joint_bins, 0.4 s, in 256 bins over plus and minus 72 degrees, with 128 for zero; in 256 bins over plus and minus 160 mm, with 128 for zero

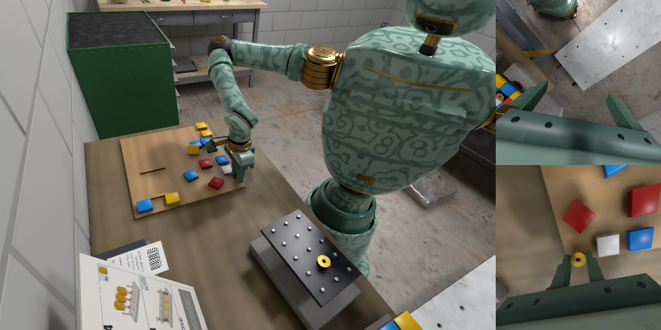R joints 90 91 -100 133 101 -89 -70, 328 -380 38, 0 0 -100, -63 -78 0, 27. L joints 104 58 -71 94 -145 145 159, 506 355 257, 0 0 -100, 0 100 0, 110. Torso joints 262. Base. Camera 882 -148 625, -70 -25 -67, -40 91 7

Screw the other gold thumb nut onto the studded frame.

136 119 142 130 152 106 115 1 128 128 128 128 128 128 128 255 128 128 128 128
